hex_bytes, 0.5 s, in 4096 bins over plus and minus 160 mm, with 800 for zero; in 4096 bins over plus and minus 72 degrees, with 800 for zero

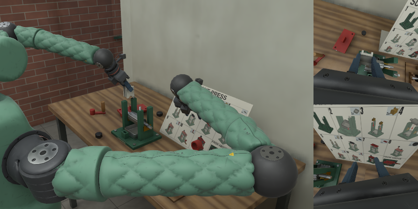R 155 578 1138, 30 82 49, 86 0 -52, 50. L -140 546 1362, 45 81 37, 63 0 -78, 30. Base. Camera 784, 0 42 91, 100 0 0

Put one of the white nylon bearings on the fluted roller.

8008008008008008008C97C98048497FA8087FFD0E800800800
